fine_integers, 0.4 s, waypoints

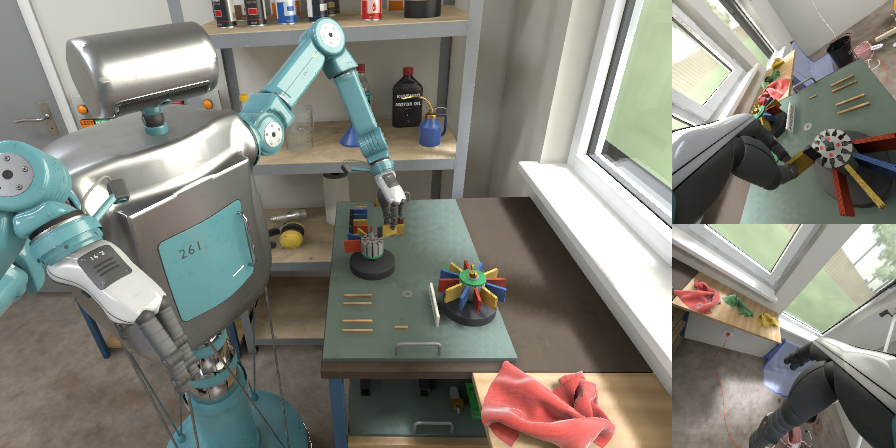R 390 -266 1178, 0 0 -100, 100 0 0, 96, tips 15 -12 123, 21 106 124, 4 106 125. L 289 456 931, 3 -1 -100, -90 43 -3, 0, tips 15 -38 124, 16 -54 126, 7 -45 63. Base. Camera 770 -412 1541, -52 68 -52, 81 58 -6
39012,-26638,117833,-22208,-22212,7,9600,1501,-1200,12308,2122,10562,12426,403,10632,12533,28920,45575,93120,-16631,26387,-417,0,1502,-3767,12399,1629,-5366,12559,673,-4475,6298,0,0,0

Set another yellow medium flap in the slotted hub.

39013,-26634,117834,-22208,-22212,6,9600,1500,-1198,12309,2123,10561,12426,403,10630,12534,28827,45588,92116,-16678,26216,-365,0,1615,-4756,12082,1821,-4336,12197,672,-4478,6290,7,11,1
